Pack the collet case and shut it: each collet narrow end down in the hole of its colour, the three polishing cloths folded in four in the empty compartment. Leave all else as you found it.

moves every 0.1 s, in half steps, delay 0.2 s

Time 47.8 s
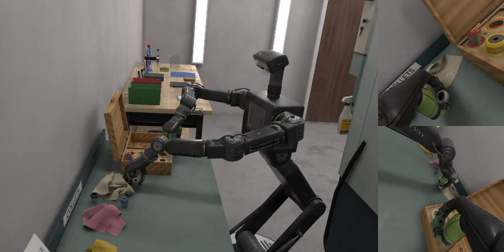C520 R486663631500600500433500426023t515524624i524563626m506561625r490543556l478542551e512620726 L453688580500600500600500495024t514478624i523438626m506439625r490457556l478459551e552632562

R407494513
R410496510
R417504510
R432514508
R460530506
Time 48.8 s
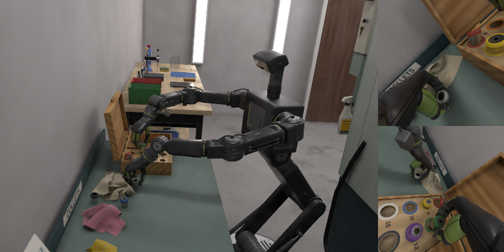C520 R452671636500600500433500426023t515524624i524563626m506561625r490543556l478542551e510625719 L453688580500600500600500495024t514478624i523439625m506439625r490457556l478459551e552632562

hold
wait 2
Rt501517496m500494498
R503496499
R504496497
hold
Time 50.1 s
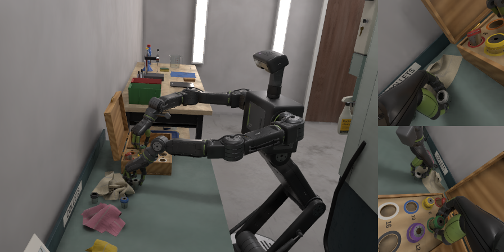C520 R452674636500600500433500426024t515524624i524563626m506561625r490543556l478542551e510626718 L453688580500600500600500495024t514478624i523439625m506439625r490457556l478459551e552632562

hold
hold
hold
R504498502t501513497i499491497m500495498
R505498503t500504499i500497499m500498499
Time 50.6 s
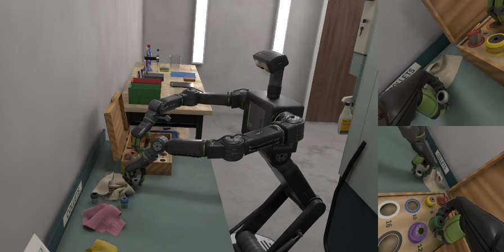C520 R452676636500600500433500426024t515524624i524563626m506561625r490543556l478542551e510627718 L453688580500600500600500495024t513478624i523439625m506439625r490457556l478459551e552632562

Rt500499500i500501500m500501500
R505496503t500497500i499503500m500503500
R505494503t500495500i499505500m500505500
R504492502i500509500m500510500r500499504l500499504
R503490499t501498500i500507500l500499503
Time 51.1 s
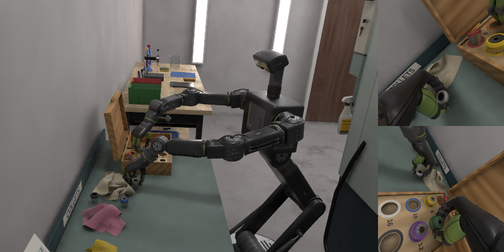C520 R453676636500600500433500426031t514520624i523566626m506565625r490543556l478542551e510627719 L453688580500600500600500495024t513478624i523439625m506439625r490457556l478459551e552632562

R503488499t501503500i500503500m500506500r500498507l501498505
R503482499m500501500r500499504l500500503
R503478499r500500502l500501503
R503470499m500499500r500500502l500500502
R504466500
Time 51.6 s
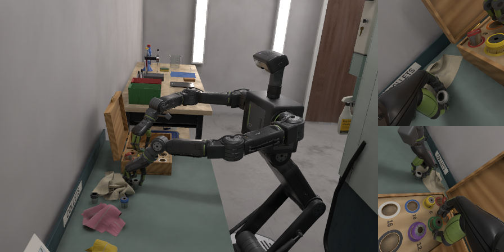C520 R453673636500600500433500426037t515521624i523572626m506573625r490541562l478540556e510626719 L453688580500600500600500495024t513478624i523439625m506439625r490457556l478459551e552632562

R504476502r500500502
Rr500500502l501500501
hold
hold
Rl500499501
R504496502t500495500i500505500m500505500
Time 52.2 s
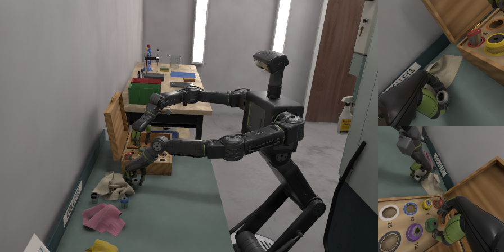C520 R453668636500600500433500426036t515521624i523572626m506572625r490541565l479540559e510623719 L453688580500600500600500495024t513478624i523439625m506439625r490457556l478459551e552632562

R509488512
R516478525
R523468542
R525466559500504500500
R524470577500516500500e521482566
R521478591500526500500e531484578
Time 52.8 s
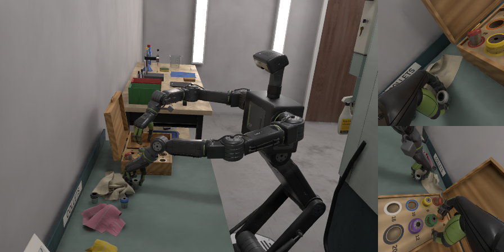C520 R456663643500600500433500426045t515517624i523577626m506577625r490541566l478539559e513621729 L453688580500600500600500495024t513478624i523439625m506439625r490457556l478459551e552632562

R519482599500530500500
R519484599499530497500
R520484597499530497500
R520482597500530500500
R520484597502530501500
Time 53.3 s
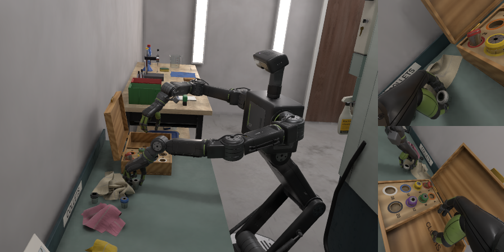C520 R461658669500600499417500445046t515516624i523577626m506577625r490541566l478539559e523618750 L453688580500600500600500495024t513478624i523439625m506439625r490457556l478459551e552632562

R521484600501532498500 Lt502487497
R522484598501530498500
R523484597501530498500
R525486596501530498500
R527486597500530500500
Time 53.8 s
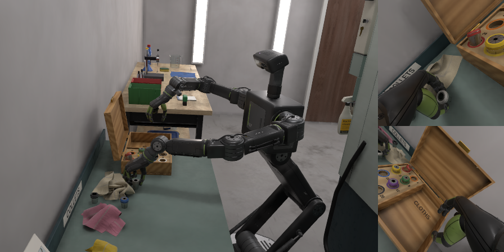C520 R467654696500600500404500471046t515516624i523577626m506577625r490541566l478539559e538618766 L453688580500600500600500495024t514478624i523439625m506439625r490457556l478459551e552632562

R528486595502530501500
R528484595500530500500
R527486585501528498500
R524488574501524498500
R519490558500518500500
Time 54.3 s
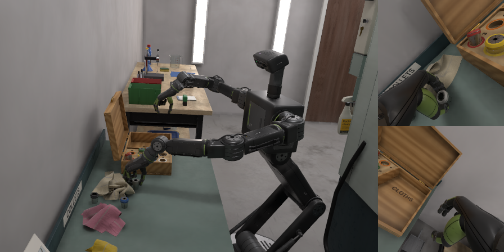C520 R473651723500600499400500500046t515516624i523577626m506577625r490541566l478539559e554619776 L453688580500600500600500495024t514478624i523439625m506439625r490457556l478459551e552632562

R515492544500514500500
R510496524
hold
hold
R501496498502502501500
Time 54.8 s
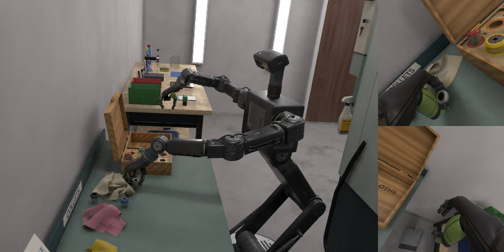C520 R477649735500600499401500513046t515516624i523577626m506577625r490541566l478539559e560620779 L453688580500600500600500495024t514478624i523439625m506439625r490457556l478459551e552632562

hold
R504496497500500500500
R504498497
L503494499
L503480499
L503462499
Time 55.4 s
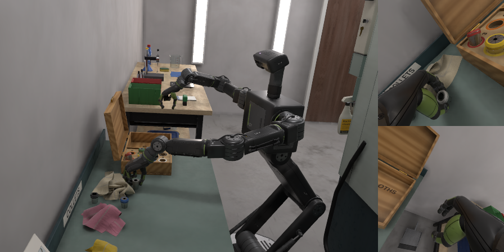C520 R477649735500600500401500513046t515516624i523577626m506577625r490541566l478539559e560620779 L453688580500600500600500495024t514478624i523439625m506439625r490457556l478459551e552632562

L503442499
L506428501t501486497
L516422518500506500500t501484497i499508498m500506498
L529428539500512500500t501483496i499509497m500507497
L542448561500520500500t501482496m500508497
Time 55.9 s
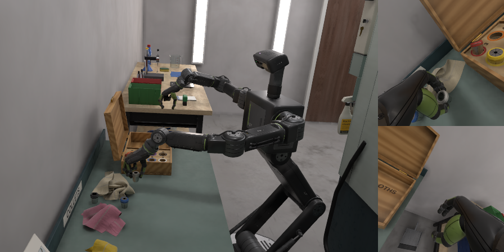C520 R477649735500600500401500513046t515516624i523577626m506577625r490541566l478539559e560620779 L453675581500600500600500494024t514478624i523439626m506439625r490457556l478459551e552624560

L552470576500528500500i499510497
L555484584500530500500t502482496
L555486584501530498500
L556486585501530498500
L555488584500528500500
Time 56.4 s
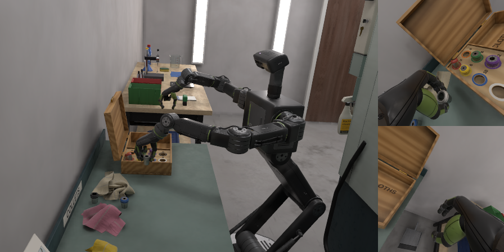C520 R477649735500600500401500513046t515516624i523577626m506577625r490541566l478539559e560620779 L466665600499600500596500472024t514478624i524439626m506439625r490457556l478459551e556621555

L550496580500522500500
L542508569501514498500
L530526546
L516538525
L507534508
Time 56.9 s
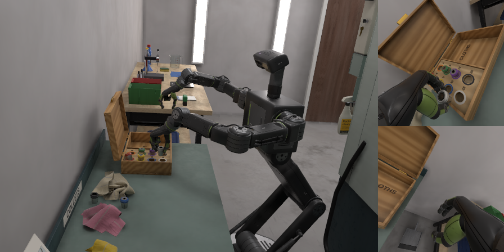C520 R477649735500600500401500513046t515516624i523577626m506577625r490541566l478539559e560620779 L478665620500600500589500454024t514478624i524439626m506439625r490457556l478459551e555621556

L502522501
L503510499
hold
hold
hold
